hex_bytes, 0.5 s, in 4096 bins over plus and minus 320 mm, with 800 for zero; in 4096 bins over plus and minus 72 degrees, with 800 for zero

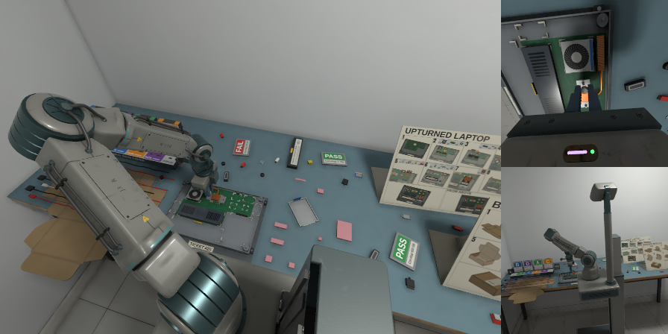R -156 713 506, 1 100 0, 28 -1 96, 12. Base. Head -74 49. Camera 770, 0 75 66, 100 0 0

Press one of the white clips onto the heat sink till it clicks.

8197F580A8018047FAFFF800800800800800
